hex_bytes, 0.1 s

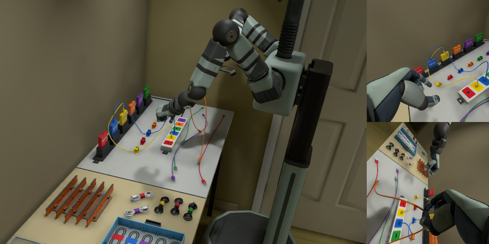R 139 665 1588, -16 98 10, -76 -6 -65, 0, tips 14 33 91, 16 44 92, 5 38 53, -8 36 47. L -1 725 1392, 12 89 44, 97 -1 -25, 14, tips 13 -21 104, 13 -58 106, 5 -36 62, -8 -34 56. Base. Camera 945, 4 46 89, 100 -10 0

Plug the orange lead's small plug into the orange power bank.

7A182D71D7DD7D372FFFF800800800800800800800800800800800800800800800800800800D64800800800800800800800800800800800800800800800
